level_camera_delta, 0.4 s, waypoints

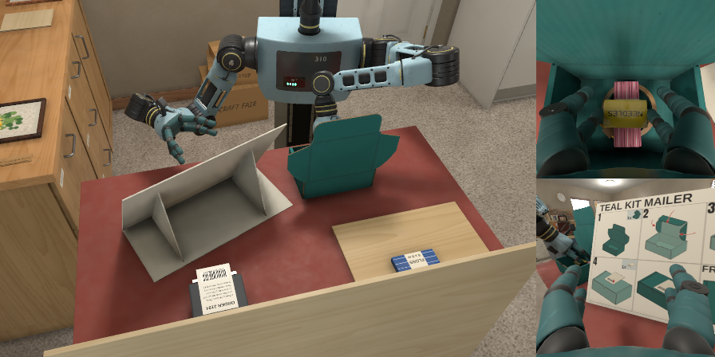R -198 836 937, 81 7 -59, -59 5 -81, 112, tips 19 -66 131, 19 66 131, -19 66 131, -19 -66 131. L 178 908 929, 14 82 -55, -97 1 -24, 81, tips 19 49 131, 19 -48 131, -19 -38 133, -19 38 132. Base. Camera 975, 0 72 69, 100 0 0

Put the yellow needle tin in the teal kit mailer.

R500500500500500500500 L500511501500500500499t500500500i500499500m500504500r500496500 B500500500
